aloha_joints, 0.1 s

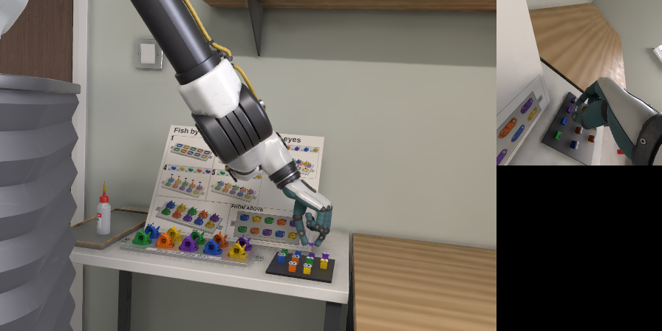R joints 2 36 69 0 -86 106, 290 -617 50, -4 -1 -100, -38 -92 3, 4, tips 15 33 124, 16 60 125, 6 44 71, -10 40 63, -21 40 57. Torso joints 461. Base. Camera -623 -263 336, 97 -21 -13, -21 -98 6
[0.037, 0.636, 1.204, 0.002, -1.501, 1.843, 0.04, 0.015, 0.033, 0.124, 0.016, 0.060, 0.125, 0.006, 0.044, 0.071, -0.010, 0.040, 0.063, -0.021, 0.040, 0.057, 0.461, 0.000, 0.000, 0.000]

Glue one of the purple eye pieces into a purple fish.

[0.043, 0.663, 1.234, 0.089, -1.503, 1.621, 0.00, 0.015, 0.036, 0.123, 0.016, 0.058, 0.124, 0.006, 0.044, 0.070, -0.010, 0.041, 0.063, -0.021, 0.039, 0.057, 0.461, 0.000, 0.000, 0.000]
